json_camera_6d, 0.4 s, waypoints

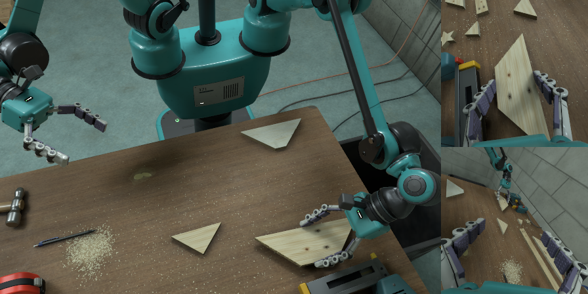R -263 -6 691, 86 50 2, -29 54 -79, 116. L 213 215 787, -63 55 55, -22 -80 56, 82. Camera 803, 0 -57 -82
{"right": {"position": [-0.263, -0.006, 0.691], "rotation": [0.408, -0.678, -0.612, -0.294, 0.537, -0.790], "gripper": 0.116}, "left": {"position": [0.213, 0.215, 0.787], "rotation": [-0.749, -0.229, -0.622, -0.216, -0.803, 0.556], "gripper": 0.082}}

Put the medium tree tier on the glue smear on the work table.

{"right": {"position": [-0.263, -0.006, 0.691], "rotation": [0.408, -0.678, -0.611, -0.294, 0.536, -0.791], "gripper": 0.116}, "left": {"position": [0.212, 0.200, 0.766], "rotation": [-0.748, -0.230, -0.623, -0.217, -0.802, 0.556], "gripper": 0.072}}
